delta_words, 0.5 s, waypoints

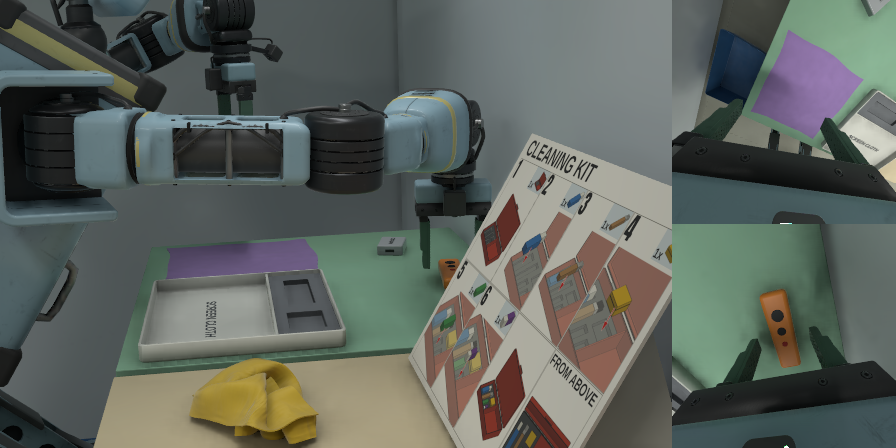R 163 378 1386, -1 100 1, 100 1 -3, 68. L -180 202 1622, 0 100 0, 39 0 -92, 110. Base. Camera 412, -1 22 97, 100 4 0

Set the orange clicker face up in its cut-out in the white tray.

R down 12 cw 1 close 22 L right 0 B500500500
